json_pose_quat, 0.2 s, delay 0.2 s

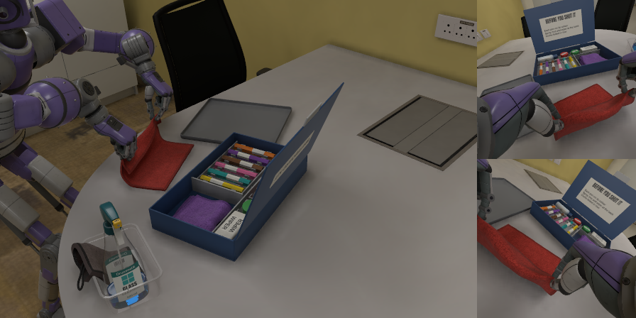R 432 -45 91, -12 5 -99, 99 10 -12, 0, tips 14 40 124, 17 56 125, 6 45 63, -10 43 56. L 429 154 114, -13 -33 -93, -99 2 13, 0, tips 16 -39 124, 16 -55 125, 7 -45 63, -10 -43 56. Base. Camera 1138 -1020 847, -29 78 -56, 95 32 -4
{"right": {"position": [0.432, -0.045, 0.091], "rotation": [0.064, -0.672, -0.738, 0.021], "gripper": 0.000, "thumb": [0.014, 0.040, 0.124], "index": [0.017, 0.056, 0.125], "middle": [0.006, 0.045, 0.063], "ring": [-0.010, 0.043, 0.056]}, "left": {"position": [0.429, 0.154, 0.114], "rotation": [0.165, 0.695, -0.696, 0.074], "gripper": 0.000, "thumb": [0.016, -0.039, 0.124], "index": [0.016, -0.055, 0.125], "middle": [0.007, -0.045, 0.063], "ring": [-0.010, -0.043, 0.056]}, "base": [0.000, 0.000, 0.000]}

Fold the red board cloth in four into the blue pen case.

{"right": {"position": [0.429, -0.046, 0.089], "rotation": [0.068, -0.672, -0.737, 0.023], "thumb": [0.018, 0.057, 0.118], "index": [0.019, 0.039, 0.118], "middle": [0.006, 0.044, 0.064]}, "left": {"position": [0.426, 0.154, 0.111], "thumb": [0.017, -0.056, 0.117], "index": [0.019, -0.039, 0.118]}}
